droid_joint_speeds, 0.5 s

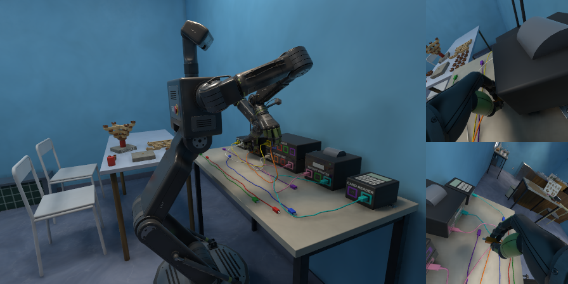R joints 112 19 -121 124 -79 101 21, 341 -178 186, 16 -10 -98, -21 -98 6, 6, tips 14 36 124, 25 56 126, 7 58 125, -10 43 56, -22 42 51. L joints 91 16 -127 94 -101 94 5, 446 191 44, 16 9 -98, 20 -98 -6, 6, tips 14 -36 124, 24 -57 126, 6 -57 125, -10 -43 56, -22 -42 51. Torso joints 432. Base. Camera -275 -993 444, 35 91 -24, 93 -37 -5

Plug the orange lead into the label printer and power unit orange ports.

[0.00, 0.00, 0.00, 0.00, 0.00, 0.00, 0.00, 1.00, 0.000, 0.000, 0.000, 0.000, 0.000, 0.000, 0.000, 0.000, 0.000, 0.000, 0.000, 0.000, 0.000, 0.000, 0.000, 0.00, -0.01, 0.00, -0.04, 0.00, -0.01, -0.03, 1.00, 0.001, -0.007, -0.003, 0.000, 0.003, -0.001, 0.000, 0.003, -0.001, 0.000, 0.000, 0.000, 0.000, 0.000, 0.000, 0.000, 0.000, 0.000, 0.000]
